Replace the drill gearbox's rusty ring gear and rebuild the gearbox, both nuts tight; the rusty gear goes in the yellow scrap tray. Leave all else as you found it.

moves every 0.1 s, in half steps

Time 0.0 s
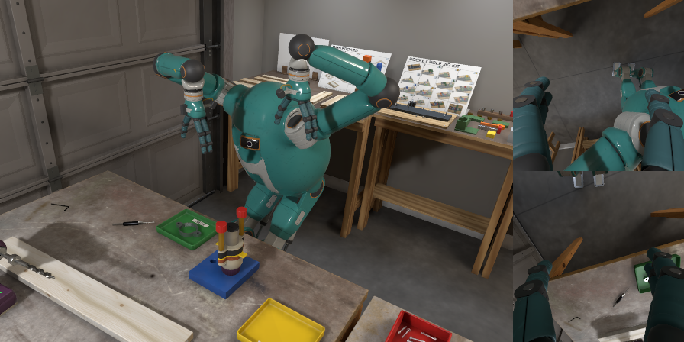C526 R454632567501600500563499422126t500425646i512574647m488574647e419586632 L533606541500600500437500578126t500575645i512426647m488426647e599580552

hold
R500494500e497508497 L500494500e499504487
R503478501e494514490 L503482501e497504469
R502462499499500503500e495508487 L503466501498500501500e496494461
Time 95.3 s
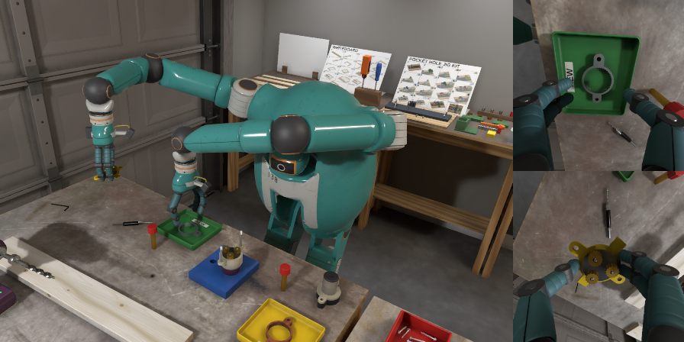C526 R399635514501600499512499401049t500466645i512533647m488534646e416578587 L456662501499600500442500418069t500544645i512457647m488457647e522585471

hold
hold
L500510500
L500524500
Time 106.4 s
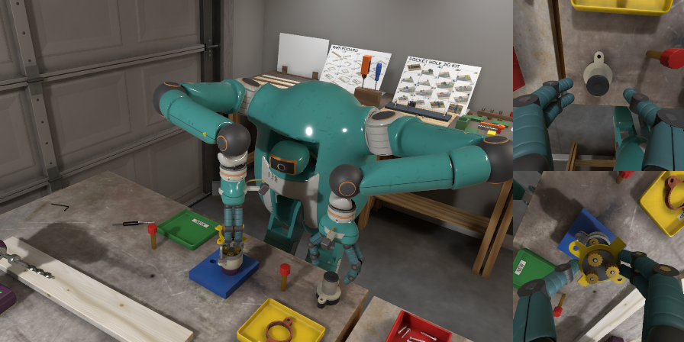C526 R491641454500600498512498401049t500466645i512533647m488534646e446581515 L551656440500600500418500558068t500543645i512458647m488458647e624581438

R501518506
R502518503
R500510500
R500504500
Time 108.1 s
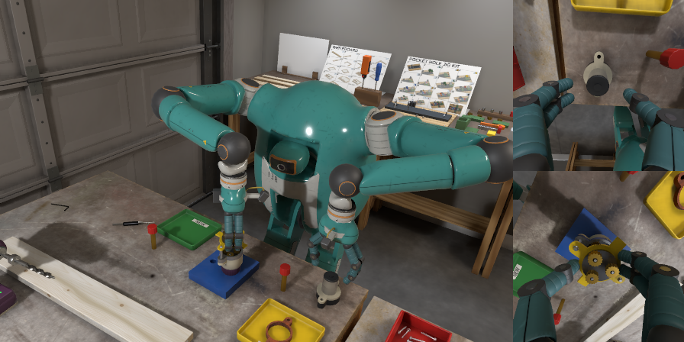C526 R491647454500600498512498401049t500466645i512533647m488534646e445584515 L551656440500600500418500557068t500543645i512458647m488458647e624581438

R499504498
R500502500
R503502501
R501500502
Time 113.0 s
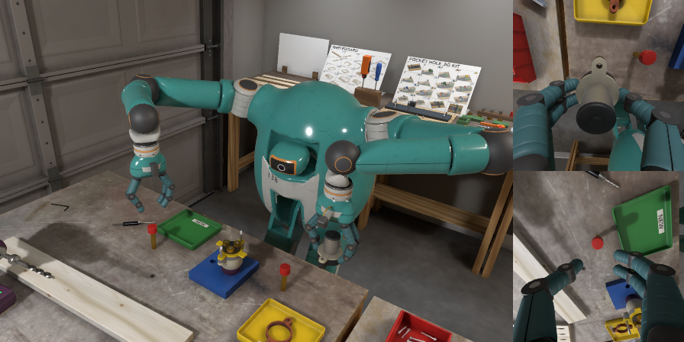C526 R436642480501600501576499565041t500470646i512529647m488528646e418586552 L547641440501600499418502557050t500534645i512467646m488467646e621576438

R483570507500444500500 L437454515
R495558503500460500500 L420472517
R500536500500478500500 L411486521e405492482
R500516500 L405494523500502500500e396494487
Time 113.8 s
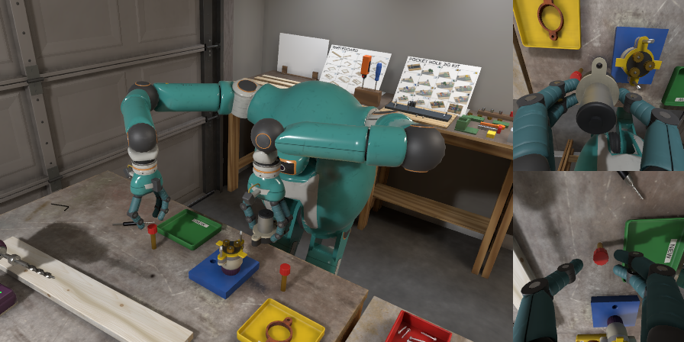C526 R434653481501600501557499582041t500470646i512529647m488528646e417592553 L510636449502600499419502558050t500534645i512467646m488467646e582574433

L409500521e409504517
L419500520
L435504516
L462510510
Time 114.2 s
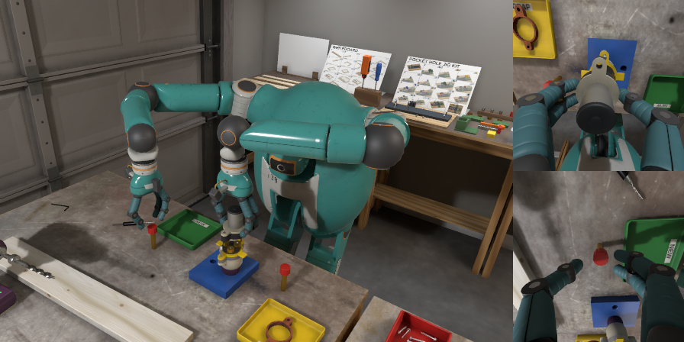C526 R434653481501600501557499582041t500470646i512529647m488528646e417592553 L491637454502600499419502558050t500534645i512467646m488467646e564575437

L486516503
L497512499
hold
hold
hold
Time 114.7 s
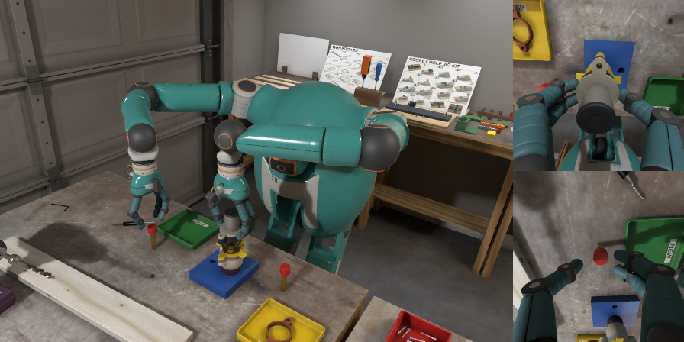C526 R435653481501600501557499582041t500470646i512529647m488528646e417592553 L490639454502600499419502558050t500534645i512467646m488467646e562577438

L500506500
L499512503500498500500
L499512503
L500508500
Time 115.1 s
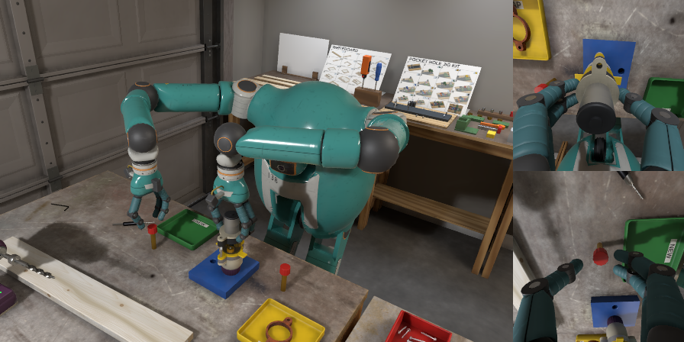C526 R435653481501600501557499582041t500470646i512529647m488528646e417592553 L490641454502600499418502557050t500534645i512467646m488467646e562578438

L500508500
L500506500
L500504500
hold
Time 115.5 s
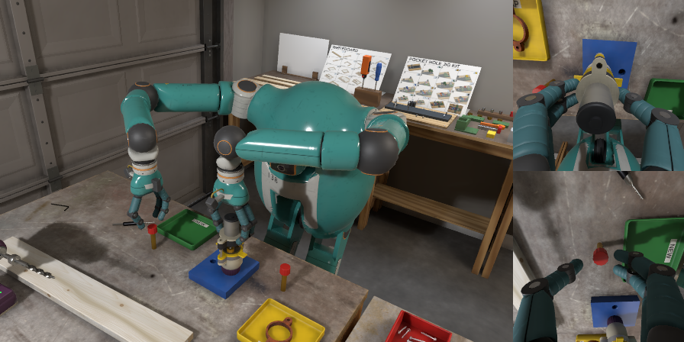C526 R435653481501600501557499582041t500470646i512529647m488528646e417592553 L490643454502600499418502557050t500534645i512467646m488467646e562579437

hold
hold
L500502500
L500506500
L500506500
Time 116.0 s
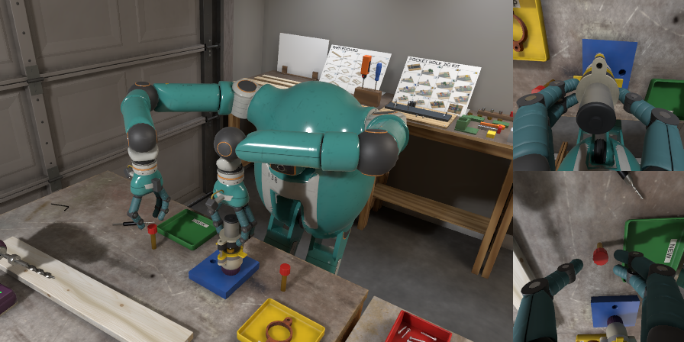C526 R435653481501600501557499582041t500470646i512529647m488528646e417592553 L490644454502600499418502557050t500534645i512467646m488467646e562579437

L499504498
L502502499
hold
L501500502
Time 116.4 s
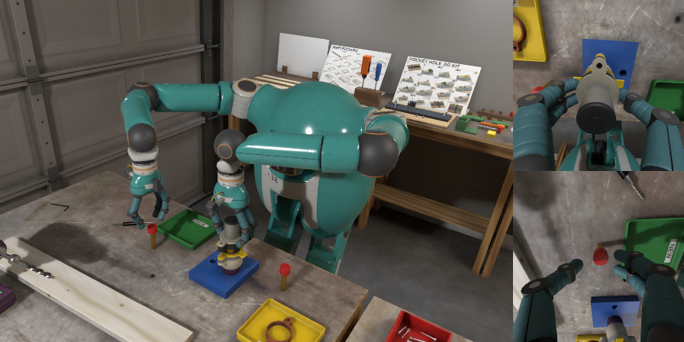C526 R435653481501600501557499582041t500470646i512529647m488528646e417592553 L490644454502600499418502557050t500534645i512467646m488467646e562580437

hold
L498500501
L498500501
L500502500
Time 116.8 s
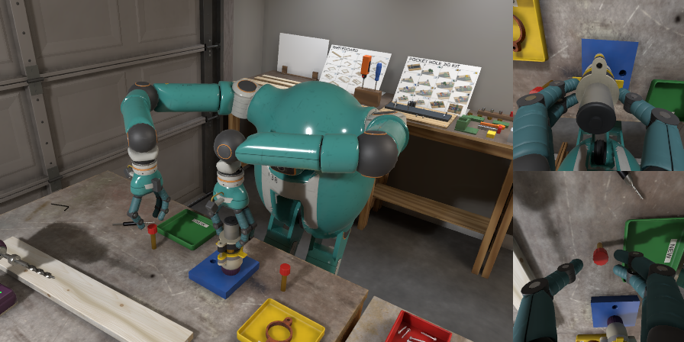C526 R435653481501600501557499582041t500470646i512529647m488528646e417592553 L490645454502600499418502557050t500534645i512467646m488467646e561580437

hold
L500500500
L500500500
hold
hold
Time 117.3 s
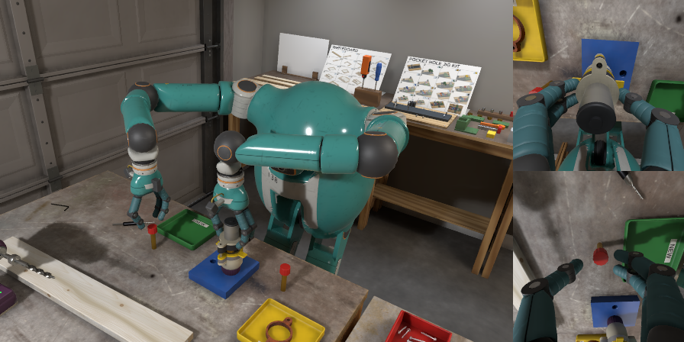C526 R435653481501600501557499582041t500470646i512529647m488528646e417592553 L490645454502600499418502557050t500534645i512467646m488467646e561580437

L500502500
L500508500
L500512500
L501514502
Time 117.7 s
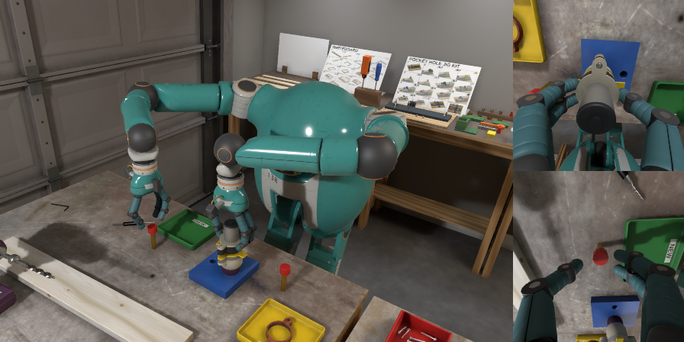C526 R435653481501600501557499582041t500470646i512529647m488528646e417592553 L490647454502600499418502557050t500534645i512467646m488467646e561581437

L501512502
L500508500
L500504500
L500504500
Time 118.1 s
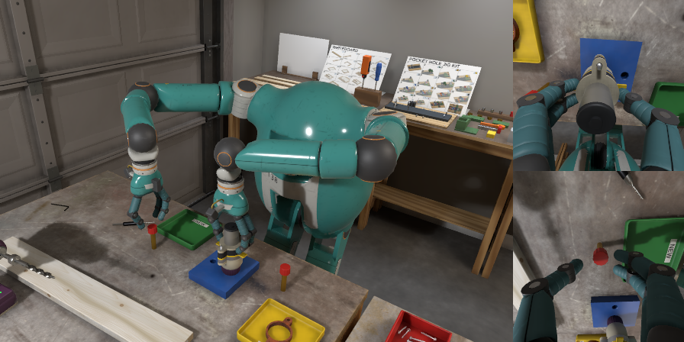C526 R435653481501600501557499582041t500470646i512529647m488528646e417592553 L490649454502600499418502557050t500534645i512467646m488467646e561582437

hold
hold
R503514501t500504500i500496500m500497501 L500502500t500483496i500513498m500514498
R504526500t500505500i500495500m500496501 Lt500494499i500505499m500505499
R504532500t500505500i500495500m500495500 Lt500501500i500499500m500499500
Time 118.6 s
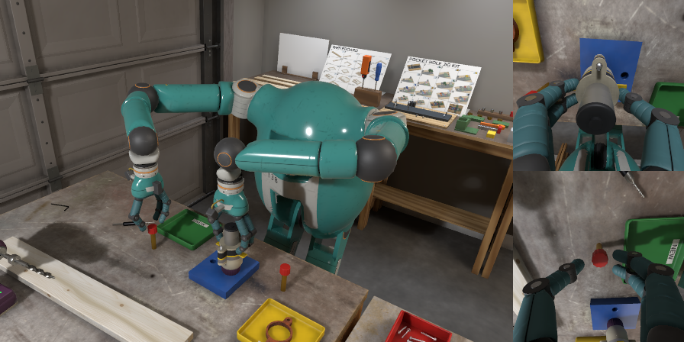C526 R435656481501600501557499582036t500473646i512526647m488526647e417594553 L490649454502600499418502557050t500534645i512466646m488466646e561582437

R500528500t500504499i500497499m500497499 Lt500502500i500498500m500498500
R500518500t500510497i500493498m500493498 Lt500503500i500497500m500497500
Rt500505500i500494500m500495500 L500500500t500504500i500496500m500496500
Ri500495501 L500486500t500506500i500494500m500494500
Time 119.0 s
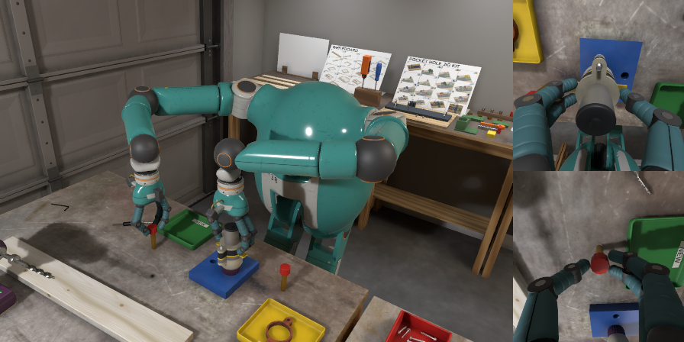C526 R435660481501600501557499582022t500481644i512520646m488520646e417596553 L490650454502600499418502557057t500537645i512463646m488463646e561583437

Rt500501502m500497501 L500470500500496500500i500496500m500496500
Rt500503500i500496500m500496500 L500446500500484500500
R498498501t500505500i500496500m500495500 L502428499500468500500
R498488501t500506498i500495498m500496499 L510426497498450501500
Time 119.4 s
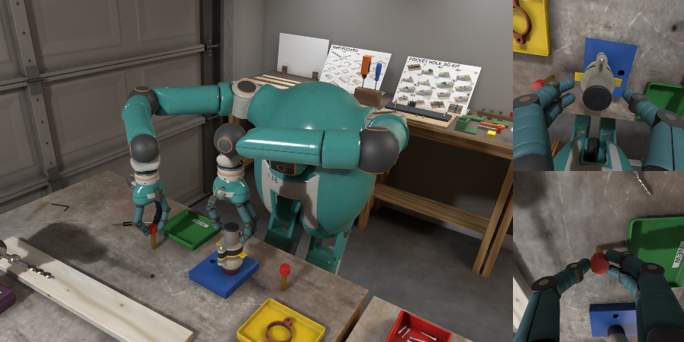C526 R435660481501600501557499582019t500481646i512518647m488517647e417596553 L490641454502600499414502550065t500542645i512460646m488459646e562577438

R500476500t500511495i500490496m500493497 L523438492500432500500t500496500i500504500m500504500
R502452499t500513494i500489495m500491496 L550464483501420502500t500488500i500512500m500512500e553464493
R501426497t500512495i500490496m500492497 L578486475501412502500t500495500i500504500m500504500
R502406499t500513495i500488496m500491497 L595498469500408500500t500498500i500502500m500502500
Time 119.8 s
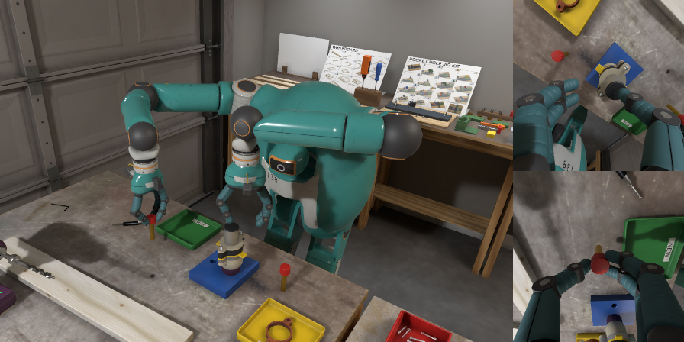C526 R435649481501600500557499582015t500483645i512517646m488515646e417591553 L500630451501600500400501490051t500534645i512467646m488466646e574569436

R502398499t500515493i500487495m500490496e506448499 L601504468500404500500t500499500i500501500m500501500
R503396496t500517492i500486494m500489495 L596514471500406500500t500490498i500507499m500508499
R508398493t500516493 L584526474500412500500t500497500i500503500m500503500
R524414482 L560550480500422500500t500497500i500503500m500503500
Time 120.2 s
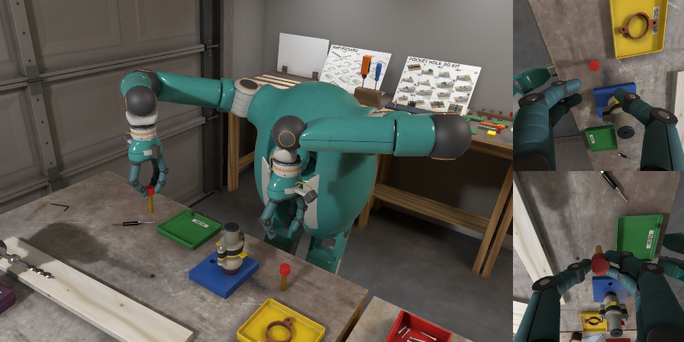C526 R436629480501600500557499582014t500484644i512516646m488515646e419581552 L519632445500600500425500434044t500530645i512469646m488469646e595568435

R540434469m500489496 L535564489500434500500t500491498i500508499m500508499e530516497
R558456456 L516558496500454500500t500497500i500502500m500502500e510514497
R573472445 L503536498500474500500t500502501i500500501m500499501
R583488440 L500520500i500497501m500497501
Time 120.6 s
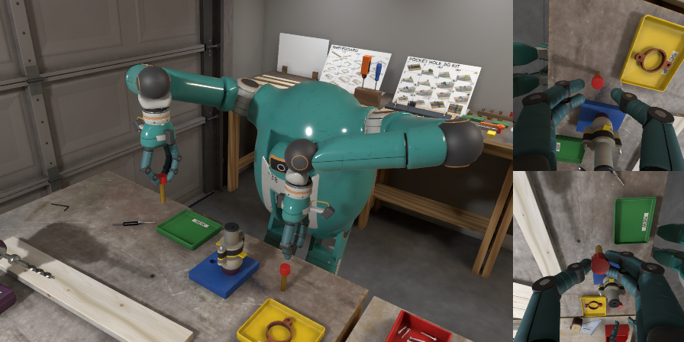C526 R448616471501600501557499582014t500484644i512516646m488515645e426576540 L526644443500600500460500408037t500527645i512473646m488473646e599571434

R586498438e548492427 L500508500500496500500
R586500438e555490430
R588500437498500501500e562492431
R586500438e566494433
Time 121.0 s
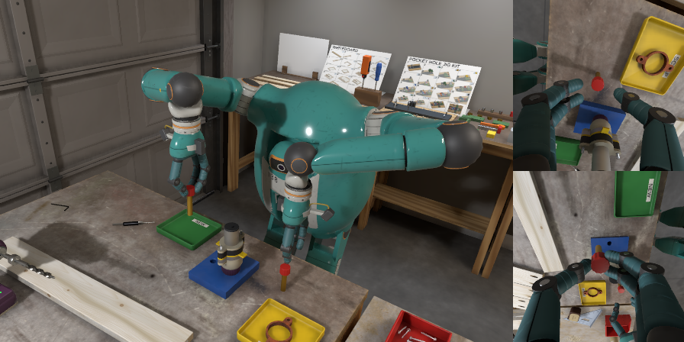C526 R468615457501600501557499582014t500484644i512516646m488514645e438574523 L526645443500600500462500407041t500530645i512471647m488471647e599572434

R581502441e569498438
R568506450e561500450
R551506464
R528516480
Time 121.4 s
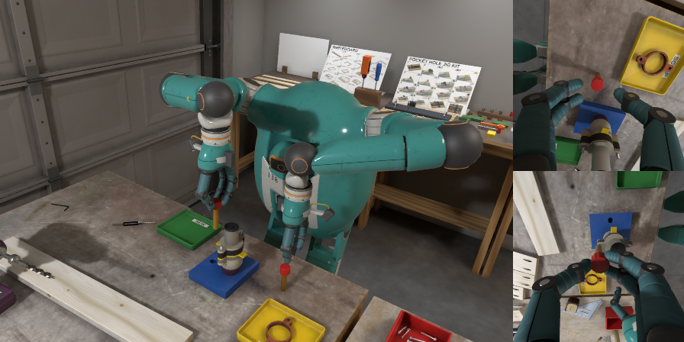C526 R483617446500600501557499582014t500484644i512516646m488514645e452574512 L526646443500600500462500407041t500530645i512471647m488471647e599572434

R509516492
R502512499t500513494i500488495m500492497
Rt500510496i500490497m500494498
hold
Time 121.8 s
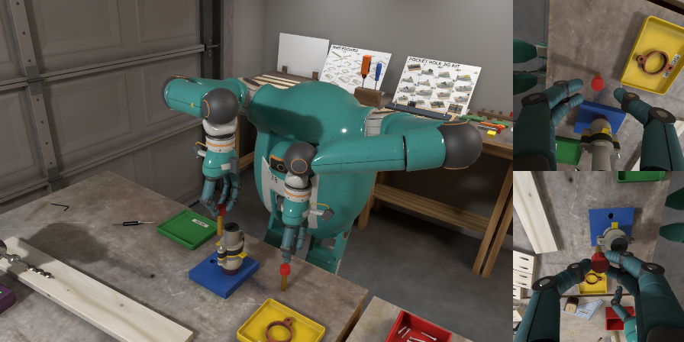C526 R484619445500600501557499582014t500484644i512516646m488514645e453575511 L526645443500600500462500407041t500530645i512471647m488471647e599572434

hold
R502510503m500494498
R504520507
R503524505
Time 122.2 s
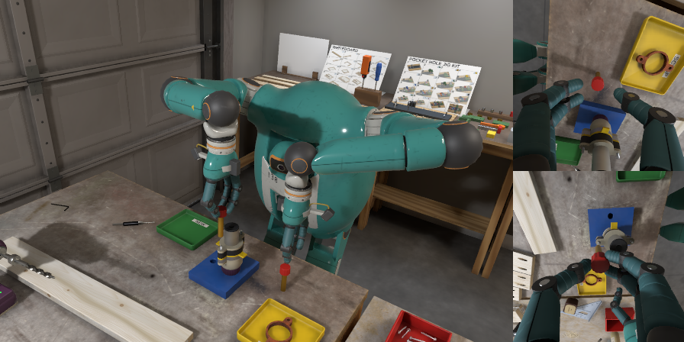C526 R485621446500600500557499582015t500484644i512517646m488515646e452576511 L526645443500600500462500407041t500530645i512471647m488471647e599572434

R501524502
R502524499
R500520500
R500514500
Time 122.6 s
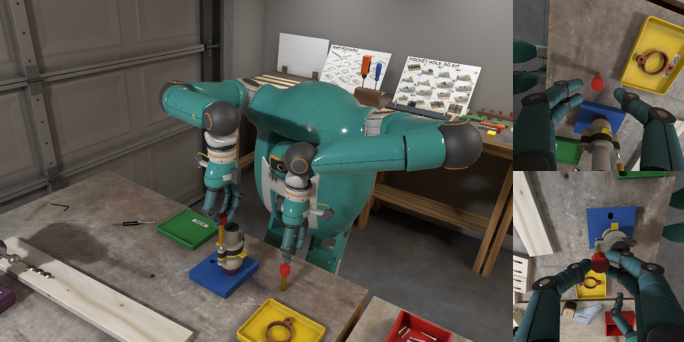C526 R485626446500600500557499582015t500484644i512517646m488515646e451579511 L526645443500600500462500407041t500530645i512471647m488471647e599572434

R500510500
R500508500
R500508500
R500506500
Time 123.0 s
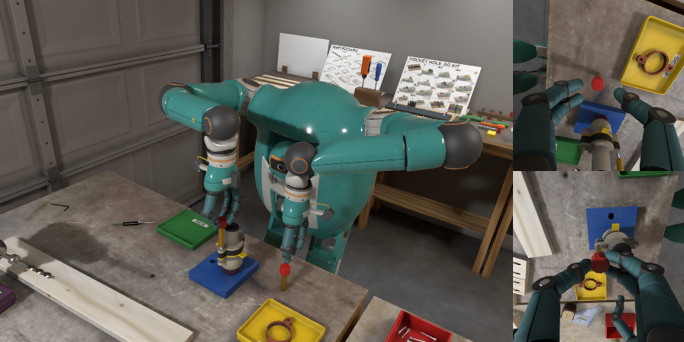C526 R485628446500600500557499582015t500484644i512517646m488515646e450580511 L526645443500600500462500407041t500530645i512471647m488471647e599572434

R500506500
hold
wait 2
R500500500
R499502498
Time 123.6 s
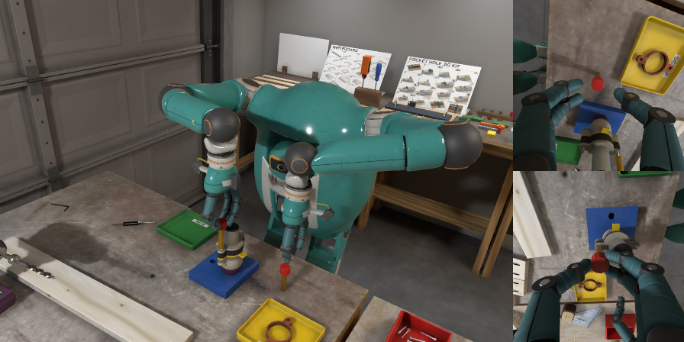C526 R485629446500600500557499582015t500484644i512517646m488515646e450581511 L526645443500600500462500407041t500530645i512471647m488471647e599572434

R499504498
R499504498500504500500
R499504498500526500500
R498502501500552500500i500490496e499492503
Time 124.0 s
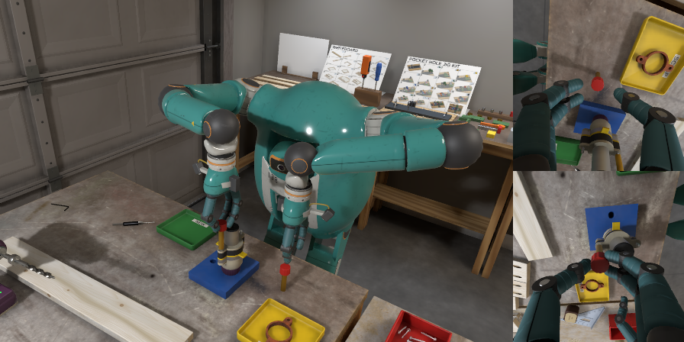C526 R485630445500600501560499580015t500483645i512516646m488515646e450581511 L526645443500600500462500407041t500530645i512471647m488471647e599572434

R498502501500582500500
R499502503500606500500t500513495i500488496m500493498 L499500498
R499502503500616500500t500515494i500487495m500492497e497490504
R499502503501618502500t500517493i500486495m500490497
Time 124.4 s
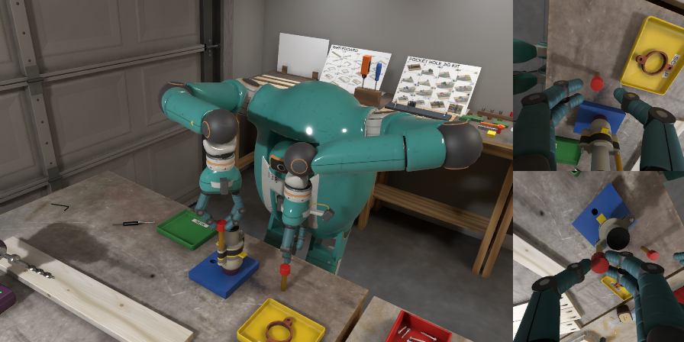C526 R485630446501600500599499516014t500483645i512516646m488514645e450579512 L526645442500600500462500407041t500530645i512471647m488471647e599572434

R500502504501620502500
R502502503500618500500t500516493e499490503
R502502503500618500500
R502502503501618502500
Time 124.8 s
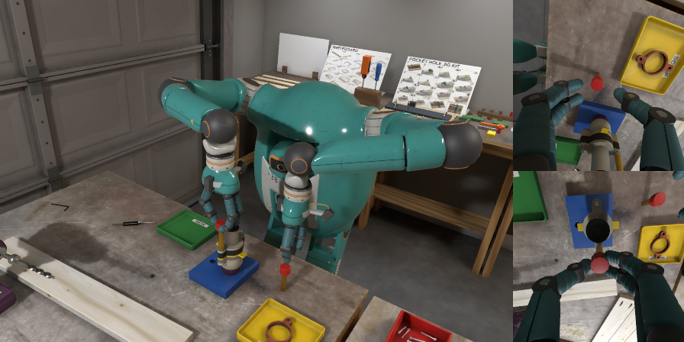C526 R485630446501600500574499433014t500483645i512516646m488514646e450577512 L526645442500600500462500407041t500530645i512471647m488471647e599572434

R504502503501618502500e503486501
R504502503500618500500
R504502503500618500500
R505502502501618502500e507486501
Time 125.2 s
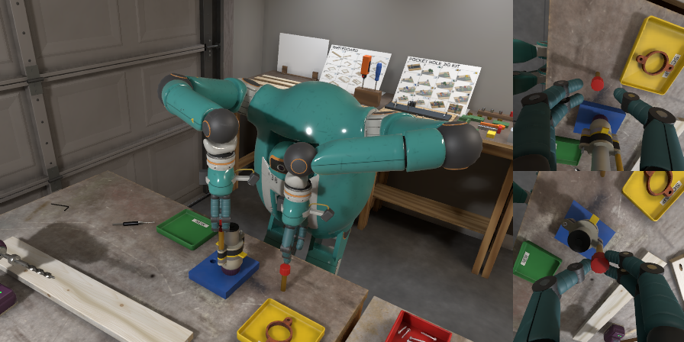C526 R485630446501600500506500400014t500484645i512516646m488514646e450575513 L526646443500600500462500407041t500530645i512471647m488471647e599572434

R504502500501618502500
R504502500500618500500e508484502
R503502498500618500500
R503502498500618500500
